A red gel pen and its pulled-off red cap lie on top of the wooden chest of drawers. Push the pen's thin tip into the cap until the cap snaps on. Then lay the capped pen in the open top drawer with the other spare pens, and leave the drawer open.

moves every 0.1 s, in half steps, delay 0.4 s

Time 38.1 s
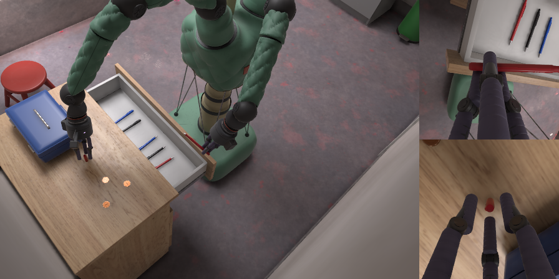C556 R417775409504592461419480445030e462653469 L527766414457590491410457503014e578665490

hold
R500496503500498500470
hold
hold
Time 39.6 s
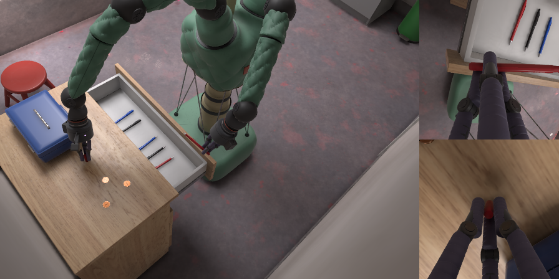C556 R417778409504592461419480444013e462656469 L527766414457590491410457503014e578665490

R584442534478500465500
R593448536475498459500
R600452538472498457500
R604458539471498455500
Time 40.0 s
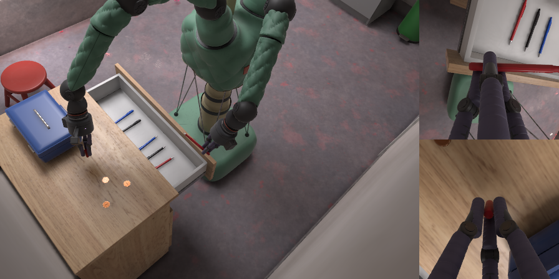C556 R420770410508591458419482445013e463650472 L527766414457590491410457503014e578665490

R610464542471498455500
R614472543471498455500
R615478544471498455500
R617480546472498454500
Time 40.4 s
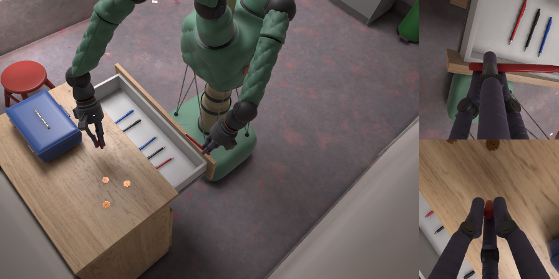C556 R434762416525582448416491446013e466644477 L527766414457590491410457503014e578665490

R617482546472498454500
R617482546471498455500
R616482547472500457500
R616480547472500457500
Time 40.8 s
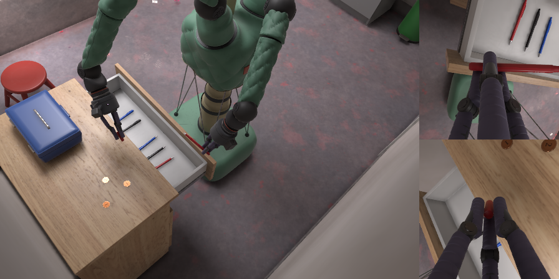C556 R451758422543565437416503446013e467643481 L527766414457590491410457503014e578665490

R613480544472500457500 L499496504
R610484539474498458500 L496494504
R597488526475498462500 L489492509
R581494514478498468500 L482488513
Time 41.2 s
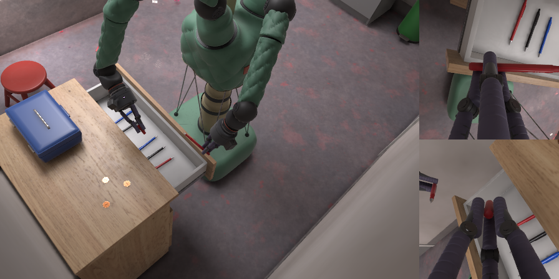C556 R469755429556543430418515444013e466648483 L527766414457590491410457503014e578665490

R558498500484500476500 L476486516
R540502496490500485500 L478486515
R521502495 L485490513501502499500
hold
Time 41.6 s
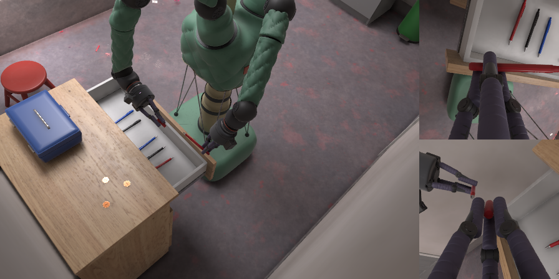C556 R484753434563522426422524442013e464655483 L527765414457590491410457503014e578665490

R504498501499500499500
hold
hold
hold
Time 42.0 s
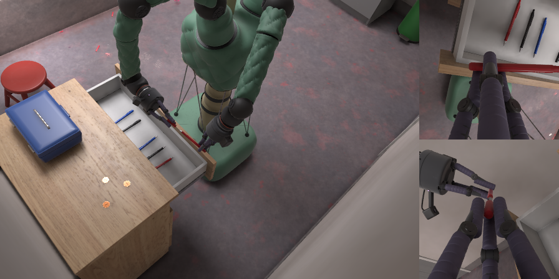C556 R494754434565507424426529439013e464662481 L523764416457590491410457503014e576663491

hold
R500496503501498501500 L500496503
R501496501503498503500 L499496504
R504496498 L496494504
R507498496 L493494507
R510500496 L490492510
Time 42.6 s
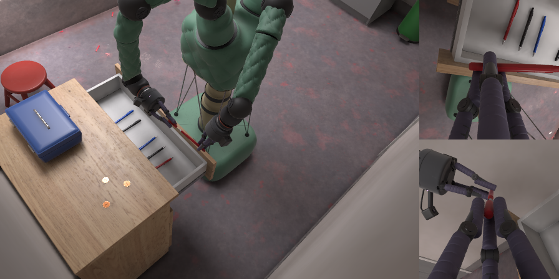C556 R494754434565507424426529439013e464663480 L523764416457590492409458503014e576663491

R510502496 L490492510
R511502497 L490492510
R511502497 L489492509
R513500495 L489492509
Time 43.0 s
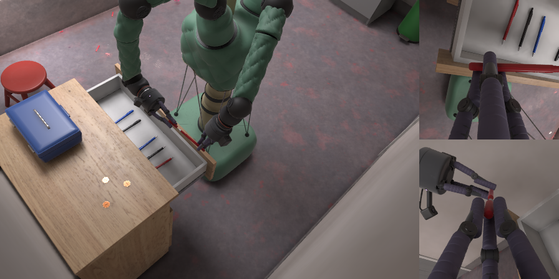C556 R495754434566508425427529439013e464662480 L522764416457590492409458503014e575663491

R513500495 L487492510
R513500495 L489492512
R510500496 L489492512
R510502496 L489492512
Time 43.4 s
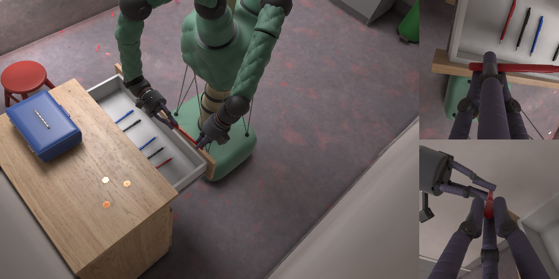C556 R496755433566508425427529439013e465662479 L520763418458590492409458503014e574662492

R510502496 L489492512
R513502495 L489492512
R515502495 L488492513
R517502494 L488492513
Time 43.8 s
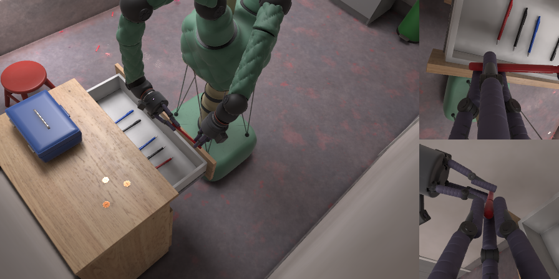C556 R498755432566508425426529439013e466663478 L519762418457590492410458503014e573660493

hold
hold
hold
R511498500 L493496510
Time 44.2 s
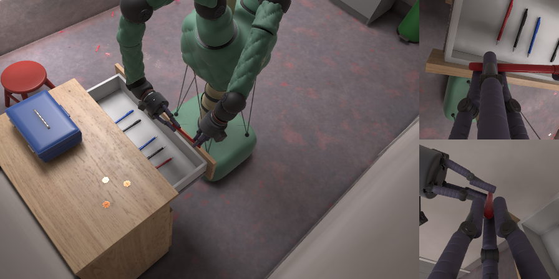C556 R498756431565508425426529439013e466663478 L518762419459591490409459503014e573659493

R506496503 L499498507
R502496504 L502498504
R500494503 L504500501
R499494504
hold
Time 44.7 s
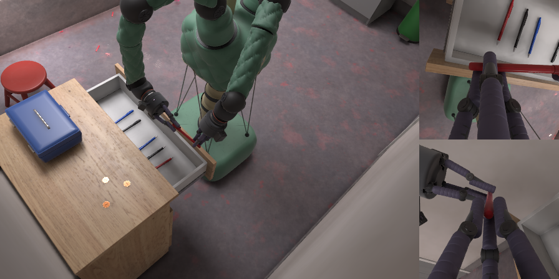C556 R498756431565508425426529439013e466663478 L518762419459591490409459503014e573659493

hold
L503498500
hold
hold
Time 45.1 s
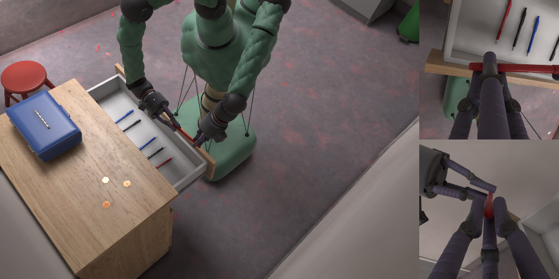C556 R498756431566509425426529439013e466663478 L518762419458590492409458503014e573660493

R500496503500500500500
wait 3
R500496503
hold
hold
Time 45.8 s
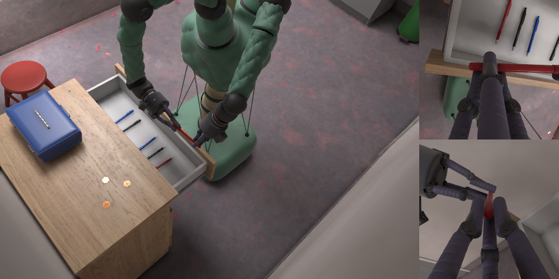C556 R499756431565510425426529439013e466662478 L518762419457590492410458504014e573660493

hold
R500496503500500500523
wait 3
R499496504
hold
hold
R493494507
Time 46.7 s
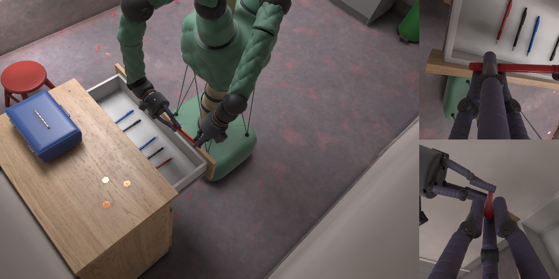C556 R499756431565510425426529439016e466662478 L519762419457590492409458503014e573661493

R486492514499498499500
R471486525
R458482535497498500500
R450476541496494504500 L497494506499502501500
R453472541495488511500 L493492507494506503500
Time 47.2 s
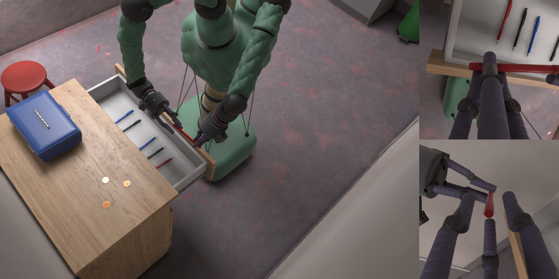C556 R499756431565510425426529439036e466662478 L519762419457590492409458503014e573661493

R460470536493482521500 L483486512492516506500
R469468529492476528500 L471480516487526510500
R476468525489472534500 L461474521485536513500
R481466523489468537500 L455470524483542514500
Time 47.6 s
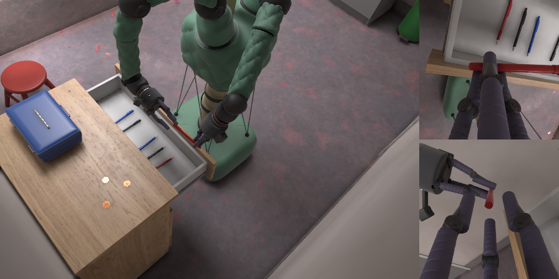C556 R493754435566509426427528438036e464661481 L518762419457590492410458504014e573661493

R482466522488466538500 L452470526482544516500
R482468522490466540497 L451468525481544517500
R481468520490466540500 L450468526481546517500
R479468522491468538500 L450468526481546517500
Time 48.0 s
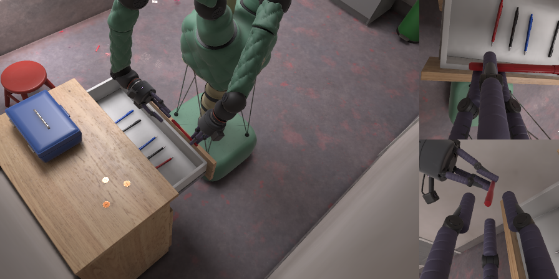C556 R487749440572515433431516429036e463655484 L515760420453588492412454516014e573659493

R481468523489468537500 L450468526479546516500
R481468523489468537500 L451470528481546517500
R479466522488466538500 L451470528481546517500
R479466522488466538500 L452470526481546517500
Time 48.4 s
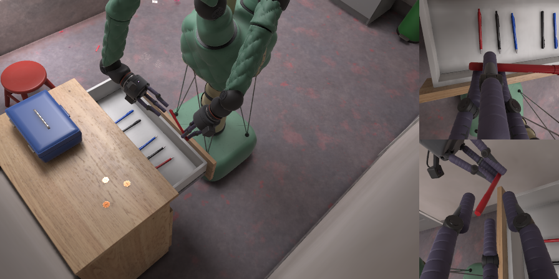C556 R484745443579528445443498418036e467646485 L507756424444583496423450541014e572658494

R479466522488466538500 L453470529481546517500
R479468522490468540500 L451468528481544517500
R478468520490468540500 L453468529482546516500
R478468520490468540500 L451468528482546516500
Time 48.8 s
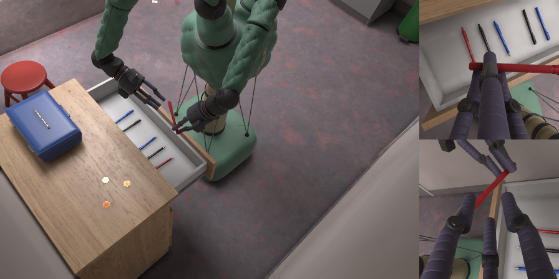C556 R481740446580541457460483410033e471637487 L499752428437578502441450563014e569659495

R482472519491468536500 L454470528482544516500
R488478516492472531500 L455472526482542516500
R495488511493478524500 L461474523483536514500
R502496507495486517500 L469480520486530512500
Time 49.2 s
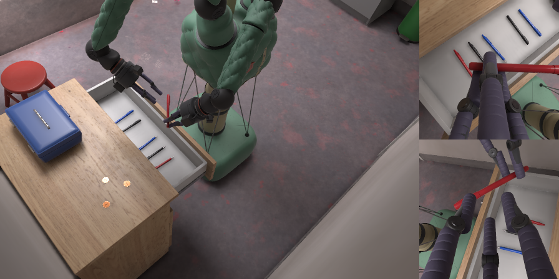C556 R478736449577556468481471406033e478629489 L492747431432572511463453580014e566661495

R506502503 L480484515
L490490510496510504500
hold
hold
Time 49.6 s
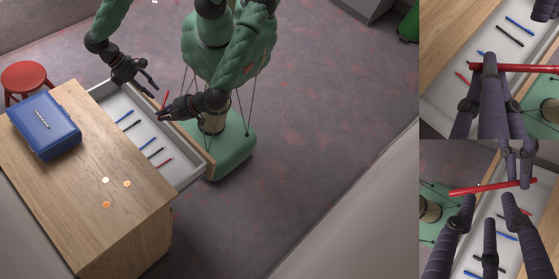C556 R476732451570567476500466406033e483623491 L485744435430569519484459590014e562665495

L500496503
hold
hold
R506502503
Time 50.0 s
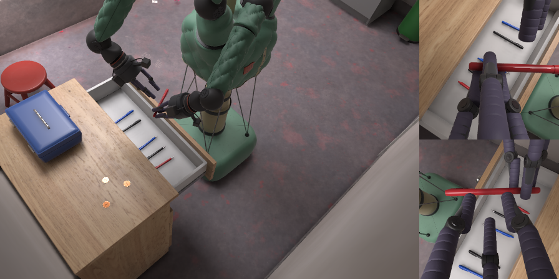C556 R476733451568570478506464407033e485622491 L482742436429567523495463593014e561666495

R514510500
R525520494
R535530489
R535532489
R530526492
R520516497
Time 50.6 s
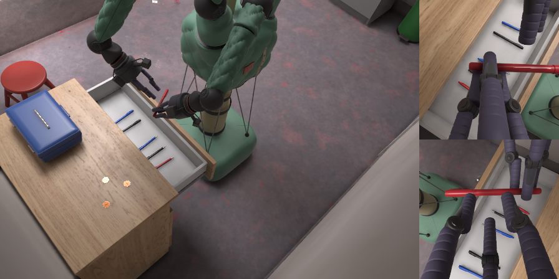C556 R477734451568570478506464407033e485623491 L482742436429567523495463593014e561667495

hold
hold
hold
R501498501500500500467
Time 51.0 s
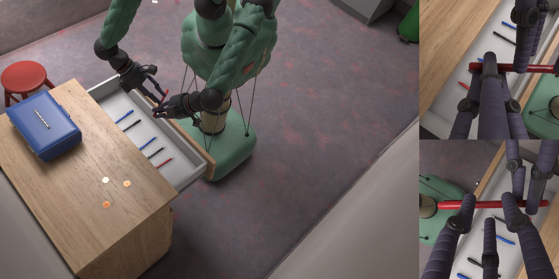C556 R482739449568570478506464407033e485624489 L482742436429567523495463593014e561667495

hold
hold
R500496503
hold
hold
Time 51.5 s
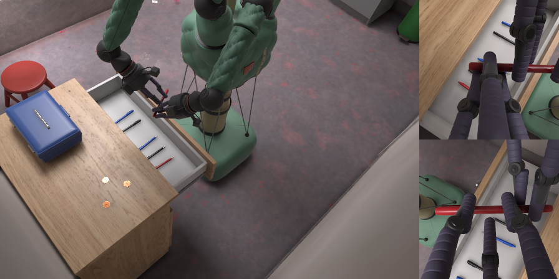C556 R483740449568570478506464407033e485625489 L482742436429567523495463593014e561667495

hold
hold
hold
hold
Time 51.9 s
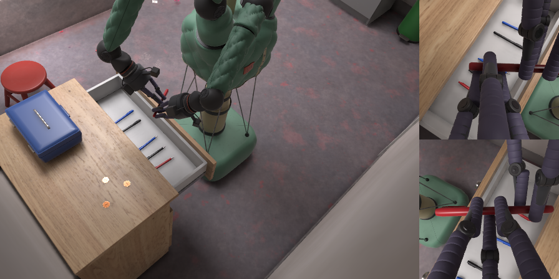C556 R483740449568570478506464407015e485625489 L482742436429567523495463593014e561667495

hold
R497496503
hold
hold
L502498504500502500517
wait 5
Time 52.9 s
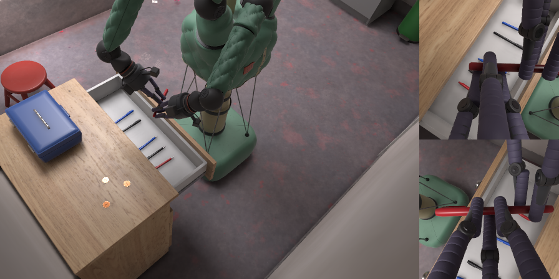C556 R483740449568570478506465407015e485625489 L482742436429567523495463593014e561667495

L502494504
L506488500
L513480495
R499500504501502501500 L525466488499500499500
R496506507502502504500 L535454481496498496500
R483524514504506510500 L543446481493496490500
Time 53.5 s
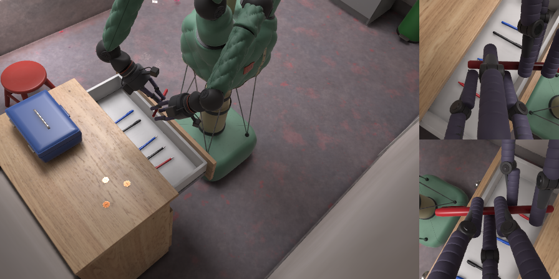C556 R483740449568570478506464407015e485625489 L482742436429567524496462593031e561667495

R468544522507510518500 L548444485487492485500
R448572531513514527500 L549446489481488476500
R434590537516518535500 L549446495477486469500
R427604541519522541500 L551446499474486467500
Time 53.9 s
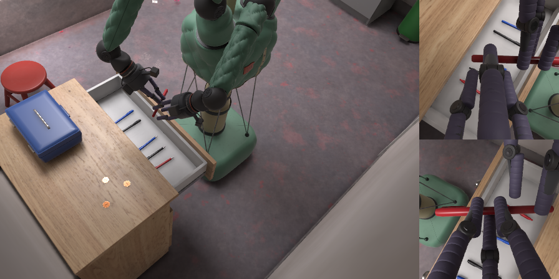C556 R483740449567571478506465407015e485625489 L485738435430567523495463593031e562665494

R423608543522524543500 L551448499474484464500
R424610541522524543500 L551448499472484465500
R429614540521524542500e477558489 L547452498474486467500
R440622531518522536500 L538460501478488474500
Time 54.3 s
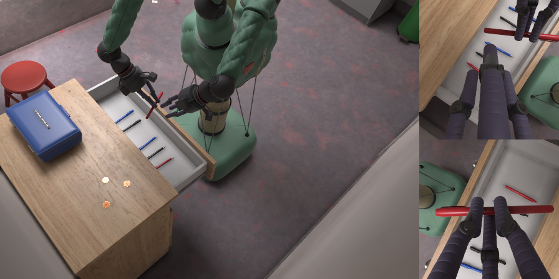C556 R476750452557579478504471404015e483628489 L492730432436576514487472595031e566652498

R458630523513524529500 L527470501484492479500
R473638510510526521500 L517480502
R483642503507530515500
R487644496504532510500
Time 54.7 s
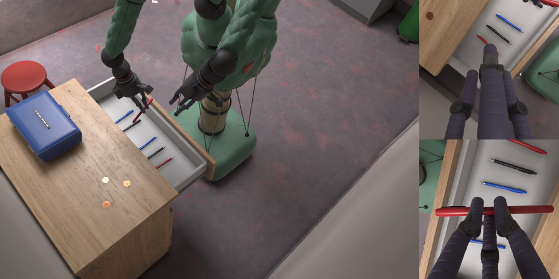C556 R465767458536591482497482402015e479634487 L500723431451587497475489596031e568637506

R489638492502534507500
R489622492499530504500 L500496503
R491602492500524503500
R494572494
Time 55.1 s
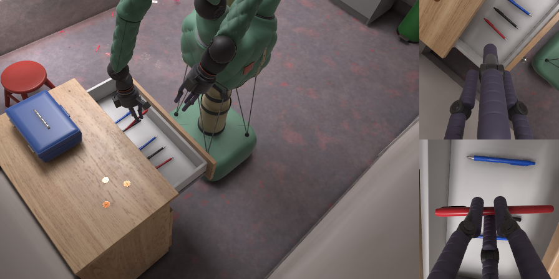C556 R459789461522596485486488402015e474648484 L504719431459591490471498596031e568632509

R497546497499508501500
R500524500
hold
hold
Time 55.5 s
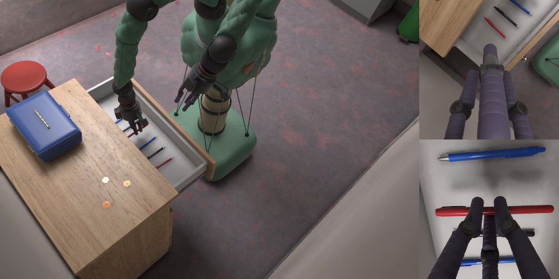C556 R457809459517597482470488405015e470666481 L504719431459591490471498596031e568632510

hold
hold
hold
hold
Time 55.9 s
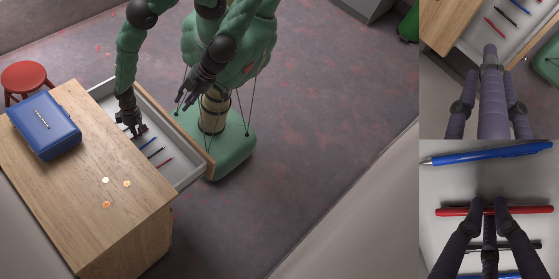C556 R456815458516597482467488406015e469672481 L504719431459591490471498596031e568632509

R500500503
R500504503
R499508501
R500496503
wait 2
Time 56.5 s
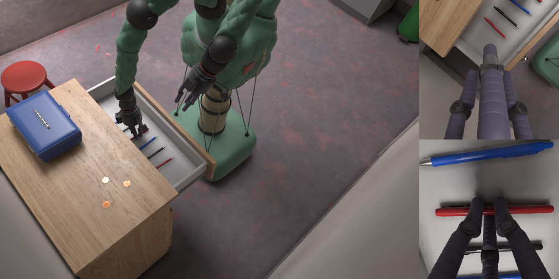C556 R457816458516597481467488406015e469672481 L504719431459591490471498596031e568632509

hold
hold
hold
R500498500500500500518
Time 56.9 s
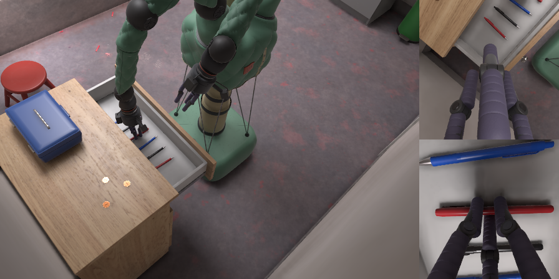C556 R457816459516597482467488406015e469672481 L504719431459591490471498596031e568632509

hold
hold
hold
hold
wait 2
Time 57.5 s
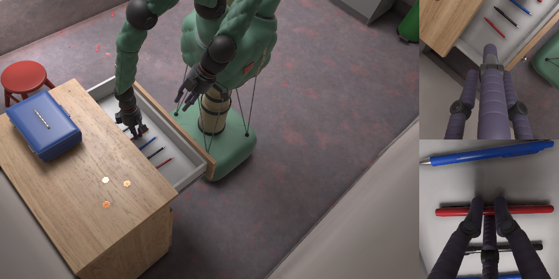C556 R456816459516597482467488406015e469672481 L504719431459591490471498596031e568632509

R500488503
R500474503
R500444503
R500412503
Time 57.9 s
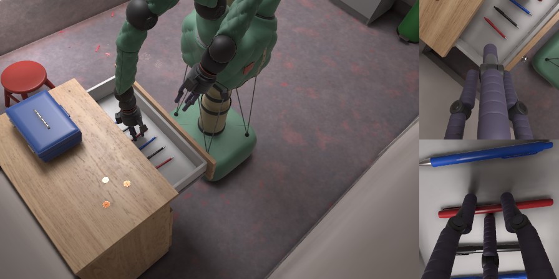C556 R457816458516597482467488406032e469672481 L504719431459591490471498596031e568632509

R501384501
R503368503
R503360503
R502358504
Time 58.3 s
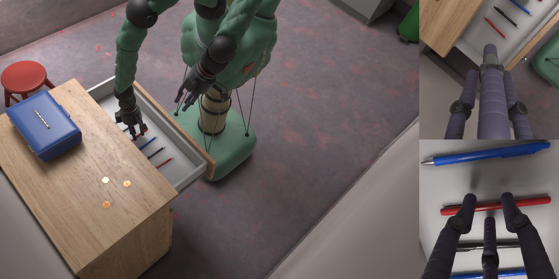C556 R457813459516597482467488406033e469670481 L504719431459591490471498596031e568632509

R502358504
R502360504
R502374504
R502394504
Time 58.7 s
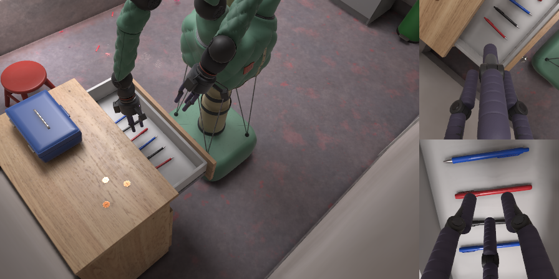C556 R457794458515597481467487407033e473652483 L504719431459591490471498596031e568632509

R502422504
R500448503
R500470503
hold
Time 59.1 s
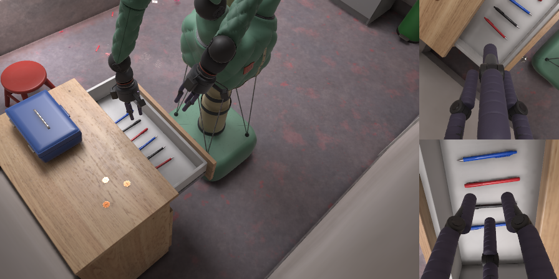C556 R457773458515597481467487407033e480634487 L504719431459591490471498596031e568632509

hold
hold
hold
hold
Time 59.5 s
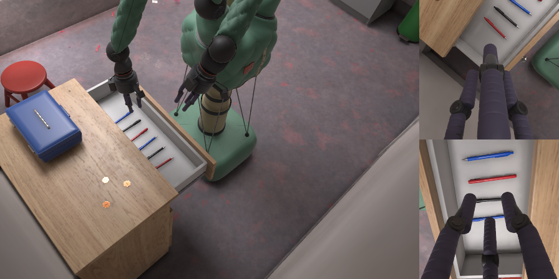C556 R457763459515597481467487406033e484627489 L504719431459591490471498596031e568632509

R500496503
hold
hold
hold
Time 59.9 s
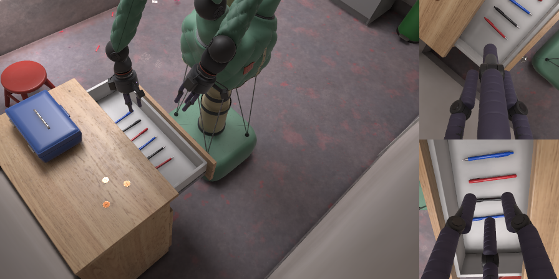C556 R457763459516597482467488406033e484626489 L504719431459591490471498596031e568632509

hold
hold
hold
hold
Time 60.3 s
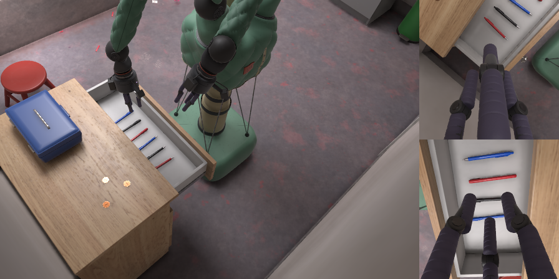C556 R457763459516597482467488406033e484626489 L504719431459591490471498596031e568632509

done
